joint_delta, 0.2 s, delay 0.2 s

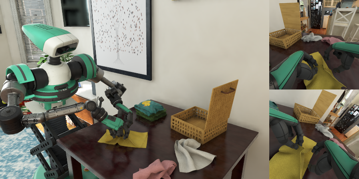R joints 85 32 -78 99 55 -55 41, 578 36 794, -2 18 -98, 85 53 8, 40, tips 15 19 124, 23 74 125, 6 74 125, -10 40 66, -21 39 60. L joints 36 46 -36 129 18 -69 94, 540 104 803, 29 -54 -79, -90 -43 -3, 0, tips 16 -43 122, 23 -57 124, 6 -55 123, -10 -43 56, -22 -42 51. Torso joints 140. Camera 1264 -603 1352, -63 71 -32, 75 66 -3

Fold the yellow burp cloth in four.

R498498499501497499504499t500500500i500500500m500500500r500500500l500500500 L495502501502496505503500t500492497i499507498m500504498r500500500l500500500
